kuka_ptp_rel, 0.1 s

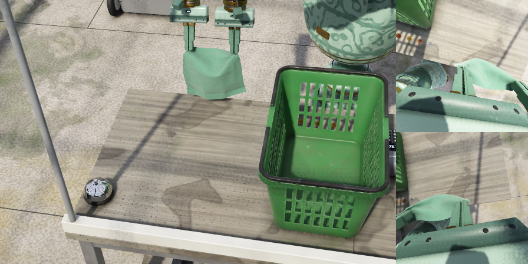R joints 91 40 -91 93 -115 72 -14, 560 -139 207, 28 33 -90, 74 -67 -1, 2. L joints 110 -8 -114 79 127 -96 159, 461 -44 208, 20 23 -95, 73 -68 -2, 2. Torso joints 403. Camera 1307 1166 1301, -36 -62 -70, -84 54 -5

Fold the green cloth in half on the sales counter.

R: PTP_REL {A1 -0.82, A2 -1.52, A3 -0.11, A4 -1.90, A5 -0.18, A6 -0.77, A7 -0.08}
R: GRIP(3.9)
L: PTP_REL {A1 -1.12, A2 0.72, A3 -0.53, A4 -0.21, A5 -1.42, A6 0.77, A7 -0.78}
L: GRIP(3.7)
